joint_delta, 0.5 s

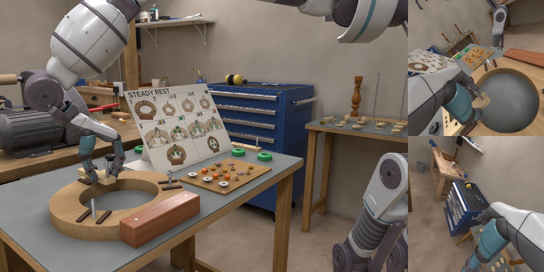R joints 113 22 -60 113 67 -115 78, 599 53 573, 0 0 -100, 100 0 0, 119, tips 21 -14 152, 30 130 154, 6 130 155. L joints 50 104 -131 59 21 81 11, -72 888 74, 1 -1 -100, -55 84 -1, 28, tips 21 -30 153, 33 -81 154, 9 -75 154. Torso joints 517. Base. Camera -887 663 373, 97 -5 -24, -5 -100 0

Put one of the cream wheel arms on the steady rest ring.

L506487480490516501492485t503477494i499508498m499514494 B500500500
